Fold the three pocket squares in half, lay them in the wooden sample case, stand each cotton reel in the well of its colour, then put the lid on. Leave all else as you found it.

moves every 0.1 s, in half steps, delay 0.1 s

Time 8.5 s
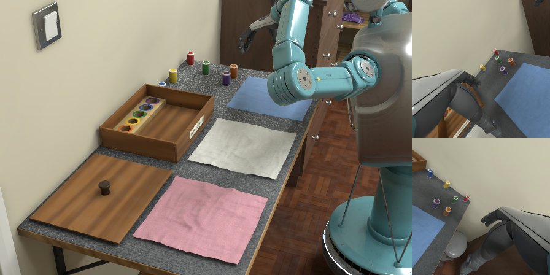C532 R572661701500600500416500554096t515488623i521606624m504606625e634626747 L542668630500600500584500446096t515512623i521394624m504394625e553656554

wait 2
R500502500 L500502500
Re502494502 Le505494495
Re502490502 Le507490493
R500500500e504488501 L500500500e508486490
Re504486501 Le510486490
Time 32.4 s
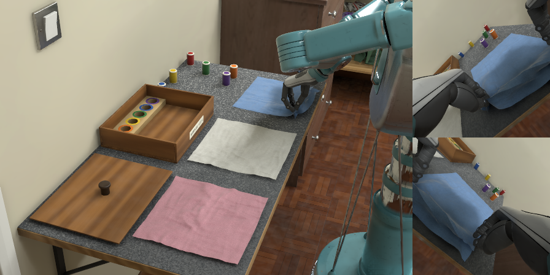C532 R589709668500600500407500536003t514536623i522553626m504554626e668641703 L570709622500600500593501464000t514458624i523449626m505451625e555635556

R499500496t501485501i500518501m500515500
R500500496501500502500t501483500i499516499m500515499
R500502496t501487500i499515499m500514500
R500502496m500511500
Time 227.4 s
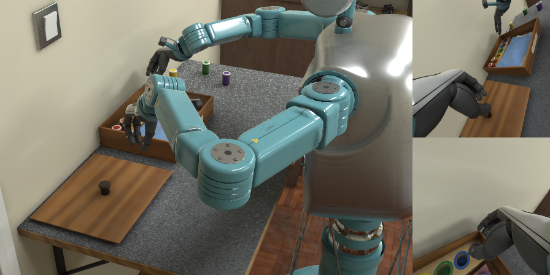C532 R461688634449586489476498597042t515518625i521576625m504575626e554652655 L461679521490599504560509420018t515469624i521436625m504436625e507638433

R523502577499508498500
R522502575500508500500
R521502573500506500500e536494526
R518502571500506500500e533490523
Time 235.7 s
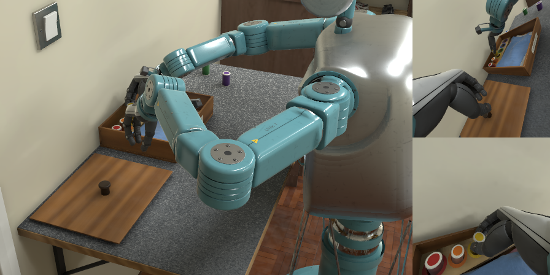C532 R446698601453587483461497592021t515527625i521563625m504564626e537656630 L461679521490599504560509420018t515469624i521436625m504436625e507638433

R500510500
R500510500t500512497i500494498
R500512500m501494498
R500512500
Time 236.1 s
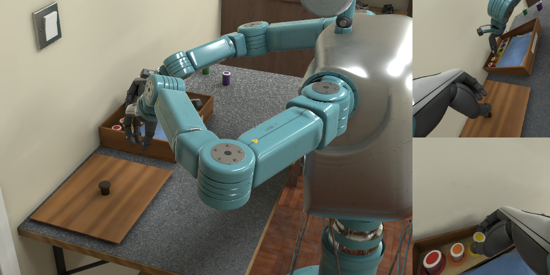C532 R446700601453587483461497592021t515527625i522563625m504564625e537657630 L461679521490599504560509420018t515469624i521436625m504436625e507638433

R500510500
R500510500
R500510500
R500508500
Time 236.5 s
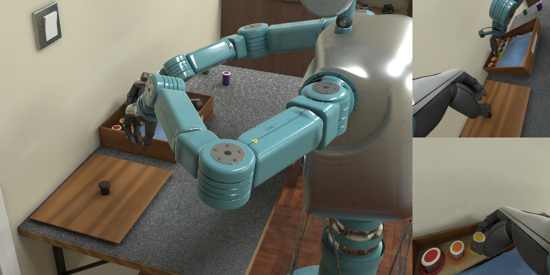C532 R446702601453587483461497592021t515527625i522563625m504564625e537658630 L461679521490599504560509420018t515469624i521436625m504436625e507638433

R500506500
R500506500
hold
R500502500
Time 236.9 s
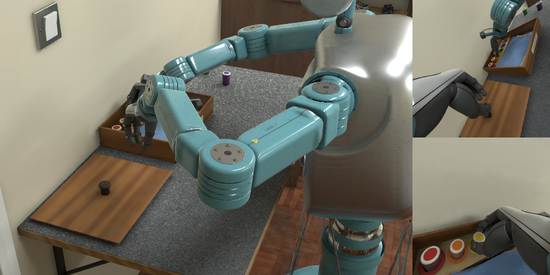C532 R446703601453587483461497592021t515527625i522563625m504564625e537659629 L461679521490599504560509420018t515469624i521436625m504436625e507638433

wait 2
Rt501509498i499496499m500495498
Rt500503500i500499500m500498500
Rt500499500i500501500m500501500
Rt500499500i500501500m500502500
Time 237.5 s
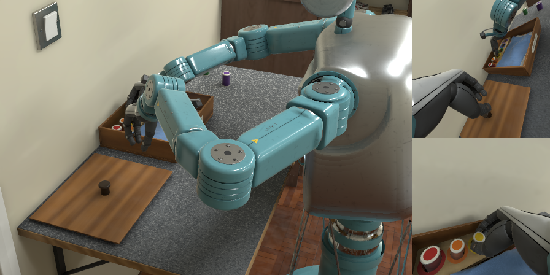C532 R446704601453587483461497592023t515526625i522564625m504565626e537659629 L461679521490599504560509420018t515469624i521436625m504436625e507638433

Rt500498500i500502500m500502500
Rt500498500i500503500m500503500
hold
Ri500502500
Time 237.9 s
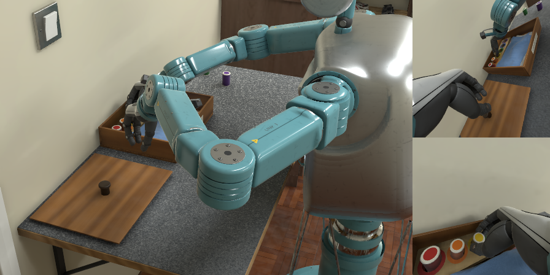C532 R446703601453587483461497592027t515524625i522566625m504567626e537659629 L461679521490599504560509420018t515469624i521436625m504436625e507638433

Rt500501500
Ri500501500
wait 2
R500490500
R500480500e496484501
R500476500
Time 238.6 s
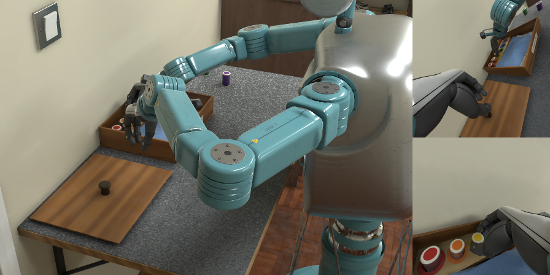C532 R446702601453587483461497592028t515525625i522568625m504568626e537657630 L461679521490599504560509420018t515469624i521436625m504436625e507638433

R500476500
R500478500
R500478500
R500486500
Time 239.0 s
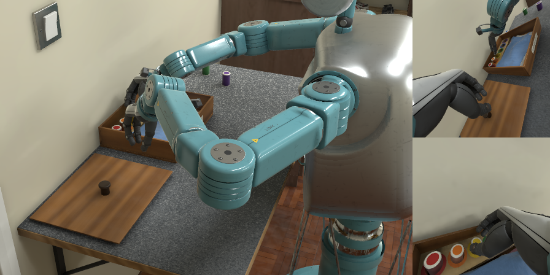C532 R446697601453587483461497592028t515525625i522568625m504568626e537655630 L461679521490599504560509420018t515469624i521436625m504436625e507638433

hold
hold
R509490511t500499500i499502500m500502500
R520480522t500493500i499507500m500507500
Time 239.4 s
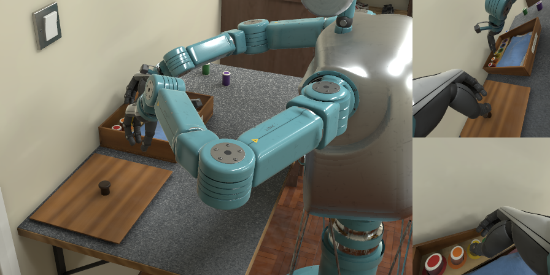C532 R446696601453587483461497592028t515525625i522568625m504568626e537654632 L461679521490599504560509420018t515469624i521436625m504436625e507638433

R525474531i500507500
R527474534
R530476537e522484545
R532478541
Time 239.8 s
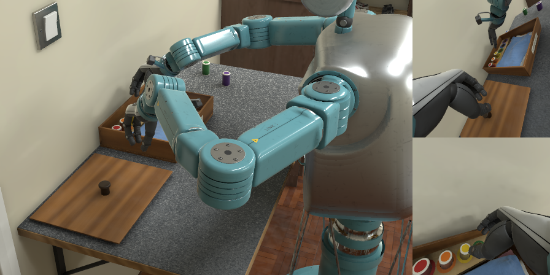C532 R452690608453587483461497592042t515518625i521575625m504575626e542652640 L461679521490599504560509420018t515469624i521436625m504436625e507638433

R534484547
R535492550
R535500555497500499500
R537500559e545496549
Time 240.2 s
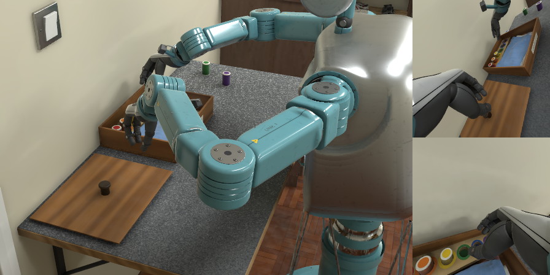C532 R459688618453587483461497592042t515518625i521575625m504575626e549652651 L461679521490599504560509420018t515469624i521436625m504436625e507638433

R539500564e550492549
R540500566e555494547
R541502570e559498545
R542502572e563496544
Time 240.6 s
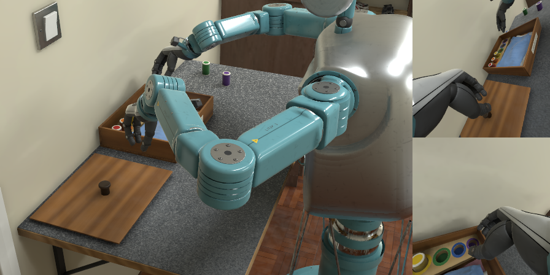C532 R467688632453586482461498592042t515518625i521575625m504575626e561651661 L461679521490599504560509420018t515469624i521436625m504436625e507638433

R543502573498500501500e566496540
R541500574e567494538
R541500576e567492533
R541500576e568490529
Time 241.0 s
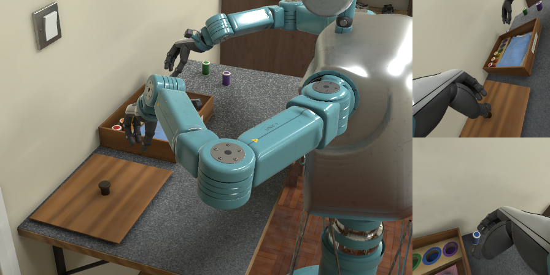C532 R477688650453586481461499592042t515518625i521575625m504575626e575649669 L461679521490599504560509420018t515469624i521436625m504436625e507638433

R541500576
R541502574
R541504574498500501500
R538504573
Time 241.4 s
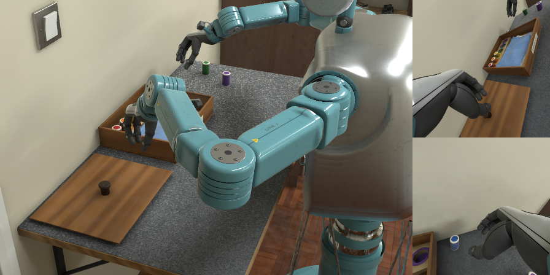C532 R485688663453586481460499592042t515518625i521575625m504575626e589648673 L461679521490599504560509420018t515469624i521436625m504436625e507638433

R537502569
R536504567
R535508570
R536514572
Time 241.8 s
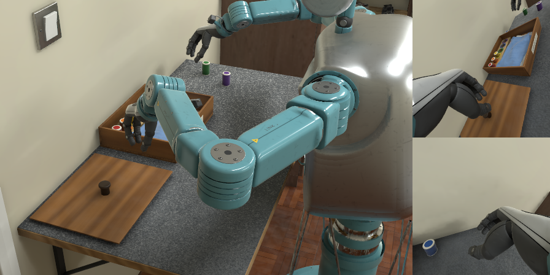C532 R493689678452586480460499592042t515518625i521575625m504575626e600646675 L461679521490599504560509420018t515469624i521436625m504436625e507638433

R535522570
R531528567498500501500e524494501
R524534555e515498500
R518536540e511500500
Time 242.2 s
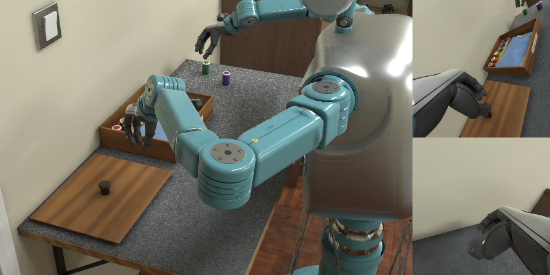C532 R500694693452585480460500592042t515518625i521575625m504575626e606645675 L461679521490599504560509420018t515469624i521436625m504436625e507638433

R511538522
R504536509
R501540502
R500540500
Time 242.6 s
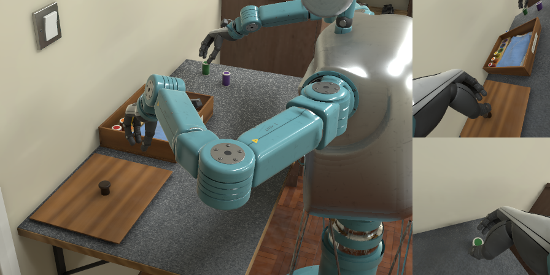C532 R502702697452585479460500592042t515518625i521575625m504575626e606647675 L461679521490599504560509420018t515469624i521436625m504436625e507638433

R500526500
hold
hold
hold
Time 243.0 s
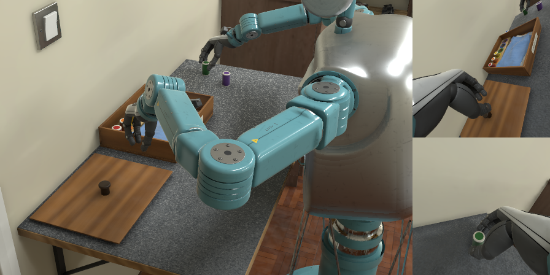C532 R502706697452585480460500592042t515518625i521575625m504575626e605648675 L461679521490599504560509420018t515469624i521436625m504436625e507638433

Rt500508500i500495500m500494500
hold
Rt500508500i500495500m500494500
Rt500507500i500495500m500494500
Rt500506500i500495500m500494500
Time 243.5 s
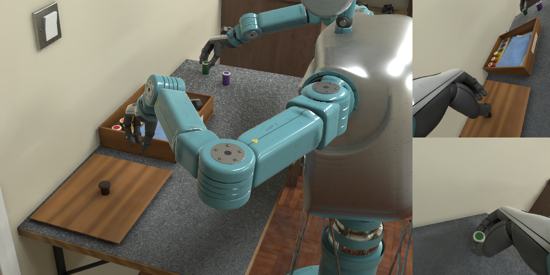C532 R502706697452585480460500592028t515526625i521570625m504569626e605648675 L461679521490599504560509420018t515469624i521436625m504436625e507638433

Rt500506500i500495500m500494500
Rt500500499i500494500m500499499
Rt500504499i500499500m500497499
Rt500509497i499497499m500496498
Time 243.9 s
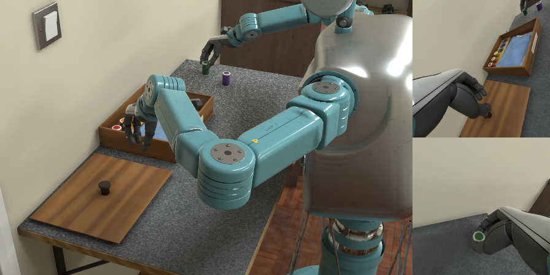C532 R502706697452585480461500592023t515527625i521565626m504566626e605648675 L461679521490599504560509420018t515469624i521436625m504436625e507638433

Rt501515496i499495498m500495498
Rt501512497i500495498
hold
hold
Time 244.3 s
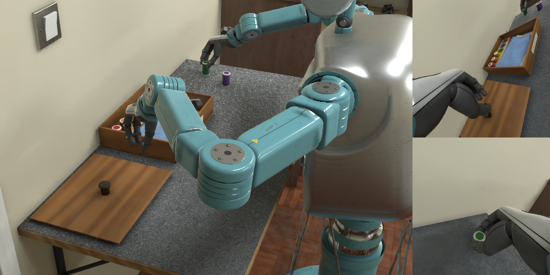C532 R502706697452585480461500592021t515529625i521565625m503566626e605648675 L461679521490599504560509420018t515469624i521436625m504436625e507638433

hold
R500484500
R500468500
R500458500
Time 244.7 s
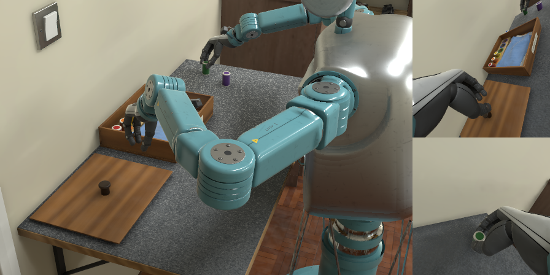C532 R502704697452585480461500592021t515529625i522565625m503566626e606647675 L461679521490599504560509420018t515469624i521436625m504436625e507638433

R502456499
R501456497
R500454494
R493454481
